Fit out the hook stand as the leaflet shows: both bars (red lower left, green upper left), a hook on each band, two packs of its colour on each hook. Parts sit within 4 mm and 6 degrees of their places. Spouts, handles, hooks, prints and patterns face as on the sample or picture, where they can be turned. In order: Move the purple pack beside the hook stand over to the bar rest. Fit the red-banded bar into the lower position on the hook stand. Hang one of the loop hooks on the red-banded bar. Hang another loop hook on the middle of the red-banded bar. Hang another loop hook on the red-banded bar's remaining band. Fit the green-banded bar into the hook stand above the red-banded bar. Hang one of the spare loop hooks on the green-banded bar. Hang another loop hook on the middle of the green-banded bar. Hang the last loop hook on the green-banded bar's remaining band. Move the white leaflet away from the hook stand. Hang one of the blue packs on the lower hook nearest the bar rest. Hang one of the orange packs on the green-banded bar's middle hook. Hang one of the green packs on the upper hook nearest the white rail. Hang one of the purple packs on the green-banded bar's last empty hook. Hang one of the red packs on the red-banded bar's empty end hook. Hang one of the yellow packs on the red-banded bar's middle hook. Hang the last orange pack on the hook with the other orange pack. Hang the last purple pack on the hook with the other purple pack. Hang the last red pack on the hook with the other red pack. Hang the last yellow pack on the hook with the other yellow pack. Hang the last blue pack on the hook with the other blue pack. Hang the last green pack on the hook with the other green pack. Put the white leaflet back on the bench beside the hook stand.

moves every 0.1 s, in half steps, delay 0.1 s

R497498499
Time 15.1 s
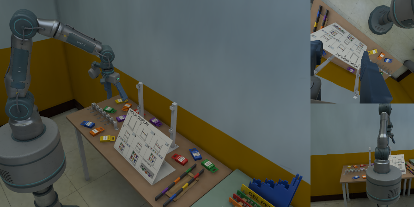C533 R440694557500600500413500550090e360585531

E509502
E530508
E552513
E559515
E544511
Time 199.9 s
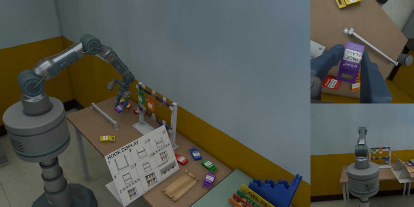C533 R431774657464593496419471551048e403644628

R523440418549506495500
R536442406552520492500
R554448400552528487500
R567454401549532481500
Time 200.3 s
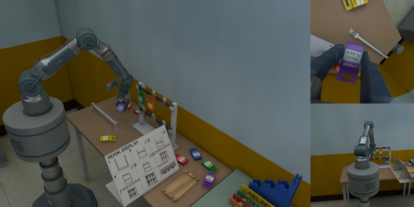C533 R437762639470590531420459544048e404627605

R581458405544532473500
R587460406539532468500
R591462406532532464500
R591462404528534459500
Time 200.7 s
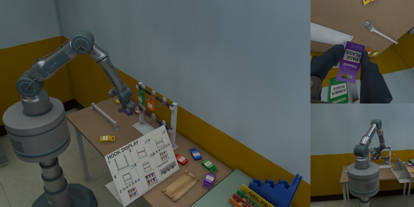C533 R455754619497579561423459549048e406622580

R592462403521534454500
R593462403514534452500
R594464406509532452500
R593464411504532454500
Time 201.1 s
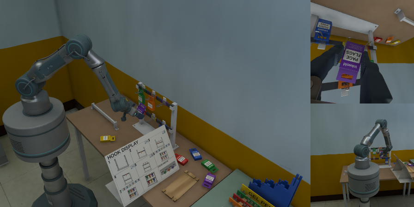C533 R475746598536565568425476562048e405622564

R583470429497526459500
R570476454494520467500
R556484481495514477500
R542492502497508485500
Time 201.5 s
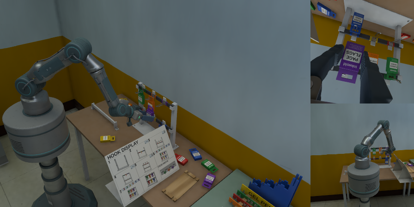C533 R492741585562552558433496574048e405624557

R521496509
hold
hold
R497496500
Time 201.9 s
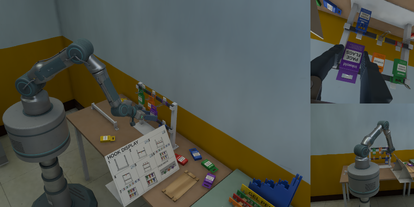C533 R496741585566550556435500576048e407626558

hold
hold
hold
hold
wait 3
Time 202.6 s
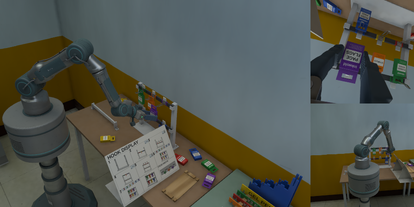C533 R496741586566550557435500576048e407626558

R505496507501502498500
R514496512503504497500
R516498516
R514498514501502498500
R511500512
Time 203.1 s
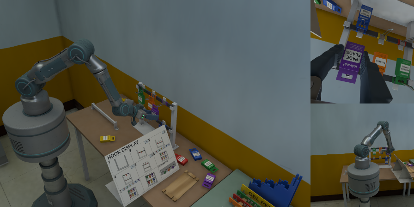C533 R499741588567549556436500577048e408627560

R511502512
R512502510
R516500513
R517498517
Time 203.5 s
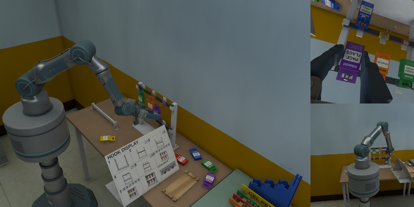C533 R502742590567548556436500577048e409629562

R522498520
R524496522
R522498520
R513498513
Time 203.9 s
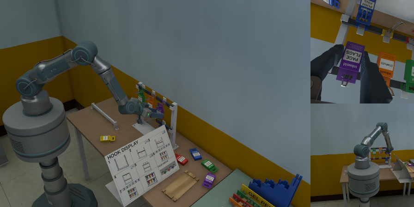C533 R507742595567548556436500577048e411631565

R502500504
R496500499
hold
hold
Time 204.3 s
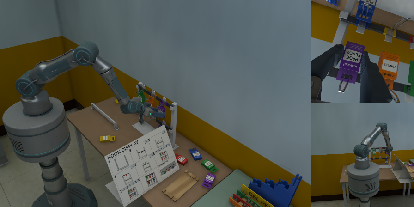C533 R509742596567548556436500577048e412632566

R497498500500500500513
hold
hold
hold
hold
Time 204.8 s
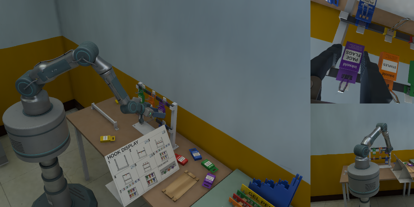C533 R509743596567548556436500577060e412633566

hold
hold
hold
R490494497
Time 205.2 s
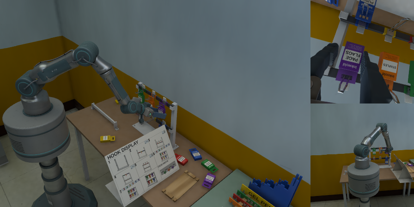C533 R509743596567548556436500577061e412633566

R482488493
R473478483
R464466474498496499500
R463448473495488493500
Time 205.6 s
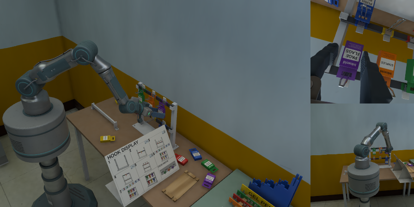C533 R506741595567548556436500577061e410630565

R469430482492480488500
R475418501490470485500
R479414524487462482500
R477418552489456483500
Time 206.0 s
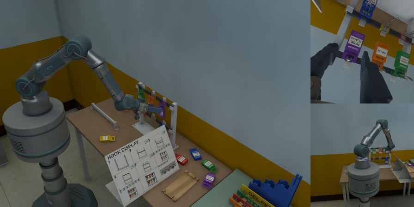C533 R500728591563547562427509568061e404621561

R469426575489450487500
R459438597489446491500
R451450614487442496500
R445462622486442499500
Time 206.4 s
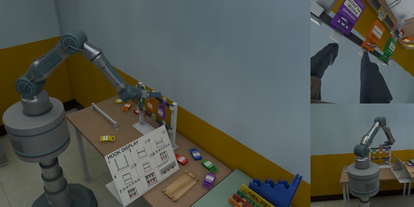C533 R494713606544548576410522538061e399615565

R441472622484444501500
R439482620479446503500
R440490619477448502500
R441506619472450501500
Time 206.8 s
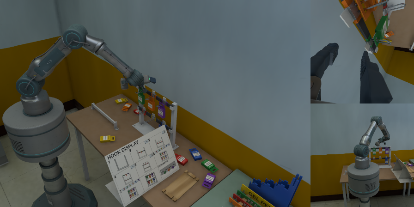C533 R482708631511558581403523497061e399614577

R444522618470452500500
R449540611464454496500
R456558601461458492500
R464578589458462487500
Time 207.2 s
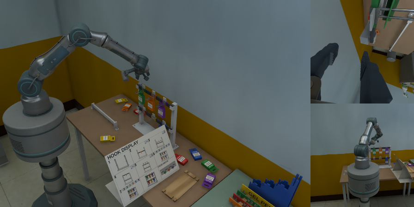C533 R471713656485575565411518459061e400617594

R473594577457466484500
R481606565458470482500
R487614553461476481500
R489620543464484482500
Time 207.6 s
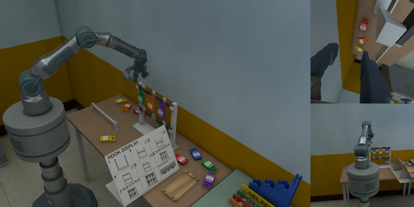C533 R466732673481592534426510433061e402628613

R490622532468490484500
R489626524474498486500
R488628516479506489500
R488630511485512489500
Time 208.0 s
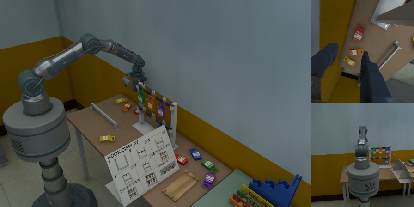C533 R464758681489599510433500426061e403645628

R491628508488514490500
R493620507492514489500
R496606507494514489500
R499576504497510492500
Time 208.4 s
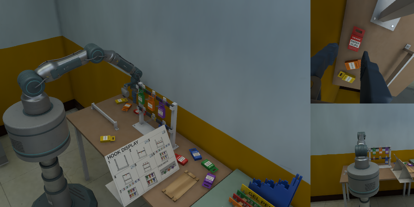C533 R463785683496600501426497433061e405663636

R499548502500506494500
R500520500
R498506499
hold
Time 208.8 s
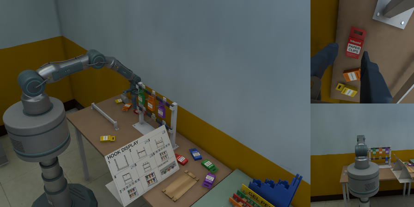C533 R463797684500600500423500436061e405673638

hold
hold
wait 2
R497516500
R497536500501502498500
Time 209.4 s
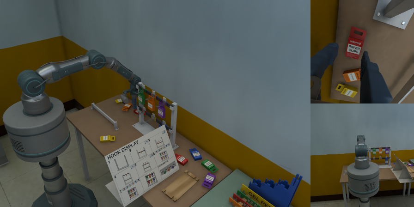C533 R463797684500600500423500436061e405673638

R497548497
R498540499
R498534499
R499528502
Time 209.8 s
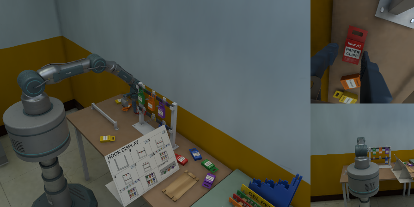C533 R463806684500600500422500437061e405681639

R498516499
hold
R498496499
hold
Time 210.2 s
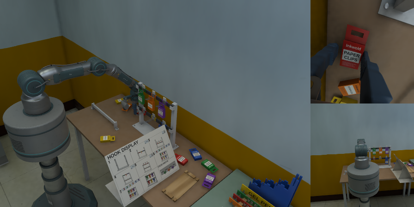C533 R464810684500600500422500437061e405685639

R497496500500500500483
hold
hold
hold
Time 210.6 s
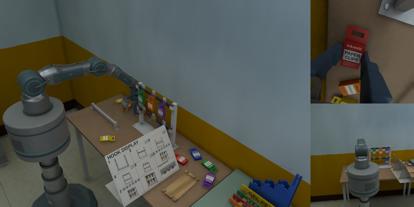C533 R464810685500600500422500437049e405685639

hold
hold
R497480497
R493464497503502500500
R484452497507514503500
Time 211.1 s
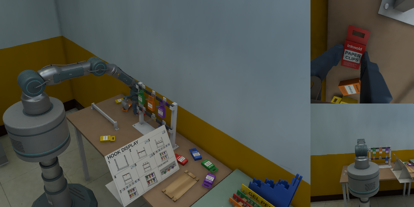C533 R464810685500600500422500437048e405684639

R471456495508528509500
R455462494511544516500
R442468493516556520500
R439474490516562522500
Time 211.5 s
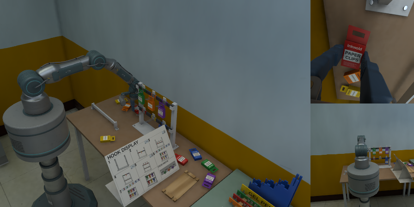C533 R459801684496600507412499453048e406672637

R441478485515564523500
R444480483510566523500
R450480483509566521500
R454482484508566522500
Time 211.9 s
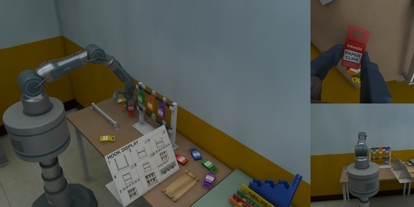C533 R447797681487597521401487497048e406660633

R457482481507566525500
R465480478505566528500
R473480477505564528500
R481480474508562530500
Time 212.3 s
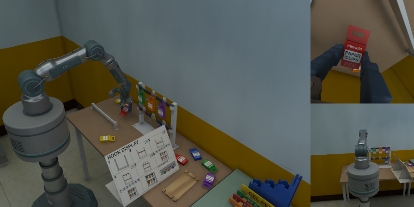C533 R439794677483593533414470542048e407653628

R486478475510560533500
R493476473512558536500
R497476472517556537500
R502474471519556538500
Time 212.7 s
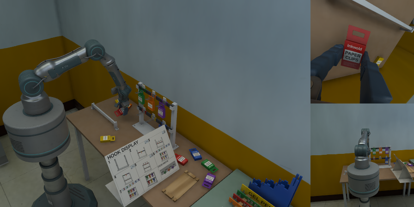C533 R436790672480586547449450570048e410650621

R504476469519556538500
R508476467521554540500
R510478463523552539500
R512478461526552539500
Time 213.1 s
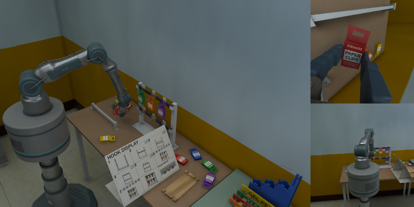C533 R438785666480572566496432573048e415651609

R515478461527552540500
R518480458528552540500
R520482456530550537500
R522486452531550537500
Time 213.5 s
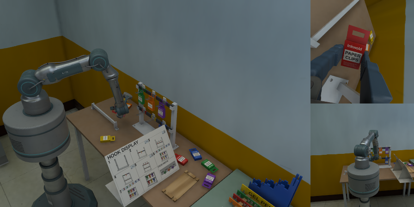C533 R442781657490553584542426552048e421656596

R523488451530550538500
R527492447531550538500
R529496445530550537500
R532500442531552536500
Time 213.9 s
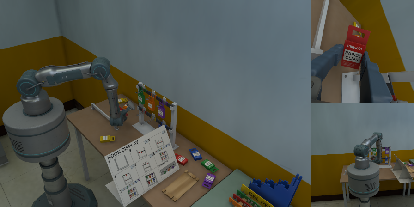C533 R447779647511534594574435515048e424664584

R532502439532552535500
R534504437536552533500
R538506434537550532500
R541508431538550530500
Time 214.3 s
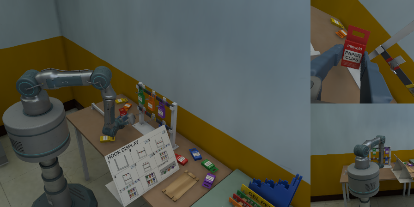C533 R454780634539518591586458471048e426674575

R543508432539550525500
R544508438536548521500
R547506451532540516500
R543504474522528510500
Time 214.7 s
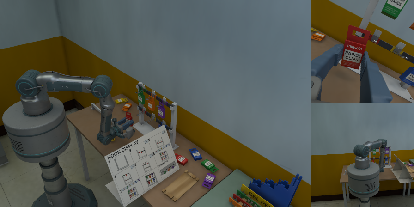C533 R464782620566505575575488435048e426685571

R533502493513518504500
R518500504506510501500
hold
R498494501500500500500
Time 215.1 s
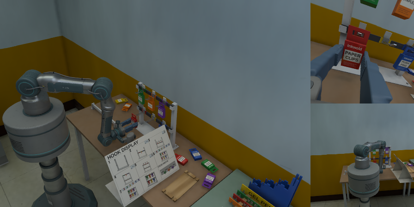C533 R471784617576500565565500424048e426689574

hold
hold
hold
hold
hold
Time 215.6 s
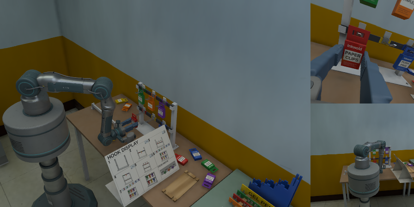C533 R471783617576500565565500424048e426689574

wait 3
R506496503501498499500
R514496509
R508496519502498500500
R512496513
R511498510
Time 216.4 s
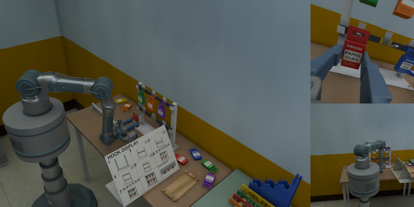C533 R474783619575499566566500425048e426689576

R511500509
R510502510
R510502510
R511500512
